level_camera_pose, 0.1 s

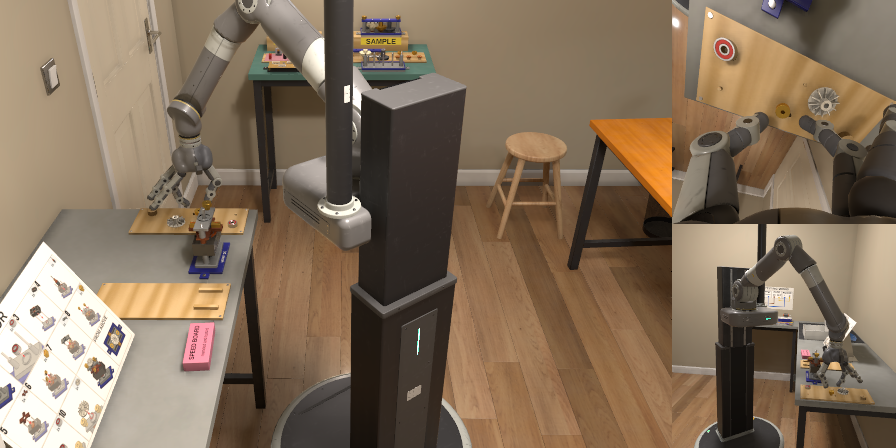R -414 973 1668, -2 100 -1, -94 -2 -33, 41, tips 0 -33 176, 30 125 157, 0 31 178, -30 124 157. Base. Camera 1863, 0 54 84, 100 1 0
R397743667498600499406498467041t500500500i500500500m500500500r500500500 B500500500

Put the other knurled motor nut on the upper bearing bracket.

R397744667498600499406498467037t500504500m500497500
